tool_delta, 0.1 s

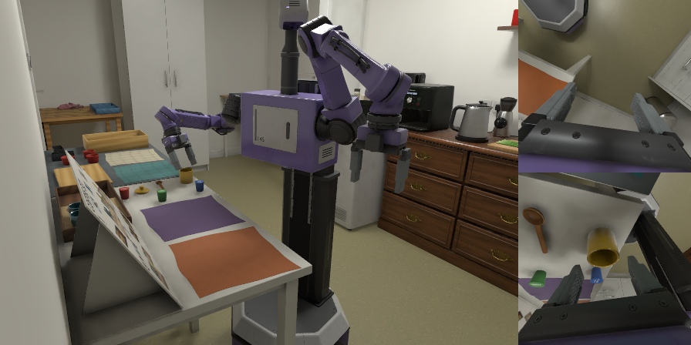R -295 426 1417, 39 88 -29, 60 0 80, 75. L 268 269 775, 0 100 0, 75 0 -66, 94. Base. Camera 503, 0 31 95, 100 -1 0

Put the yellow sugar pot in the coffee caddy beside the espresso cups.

R510501517500500500500 L500500500 B500500500
